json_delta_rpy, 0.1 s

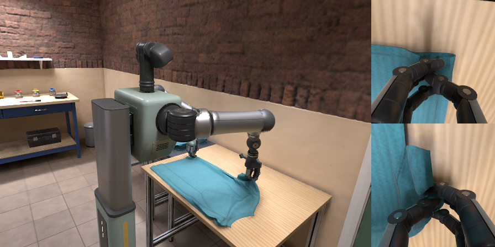R 630 -185 48, 9 -1 -100, 100 0 9, 0, tips 0 2 139, 23 -5 141, 0 17 148, -23 -4 140. L 574 280 34, 5 1 -100, 100 0 5, 0, tips 0 -4 139, 23 7 140, 0 -13 148, -23 6 141. Base. Camera -406 -860 737, 59 75 -30, 79 -61 4

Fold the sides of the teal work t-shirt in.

{"right": {"position": {"x": -1.0, "y": -0.3, "z": 4.2}, "rotation": {"roll": 0.0, "pitch": -0.4, "yaw": 0.0}}, "left": {"position": {"x": -1.4, "y": -0.3, "z": 2.7}, "rotation": {"roll": -0.2, "pitch": -0.2, "yaw": 0.0}}}
